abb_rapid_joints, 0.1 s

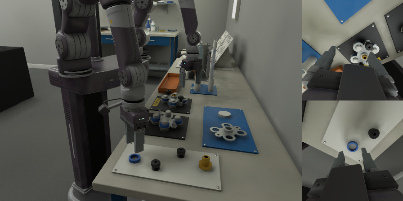R joints 9 25 34 105 0 17 -76, 387 -242 64, -1 0 -100, 92 -39 0, 50. L joints 21 14 26 124 -1 16 -43, 316 289 118, 0 0 -100, -39 -92 0, 94. Torso joints 682. Base. Camera 773 -695 447, -54 76 -37, 81 58 1
T_ROB_R: MoveAbsJ [9.3,24.8,33.8,104.7,-0.1,17.0,-76.4], vmax, fine, tool0;
T_ROB_R: g_MoveTo 49.9;
T_ROB_L: MoveAbsJ [21.3,13.8,26.3,123.9,-0.6,16.1,-43.4], vmax, fine, tool0;
T_ROB_L: g_MoveTo 94.0;
Set_torso [682.2];
Set_base [0.0,0.0,0.0];

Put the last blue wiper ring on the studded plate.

T_ROB_R: MoveAbsJ [9.5,27.5,34.9,103.2,-0.3,14.8,-76.3], vmax, fine, tool0;
Set_base [-0.1,-0.1,0.0];
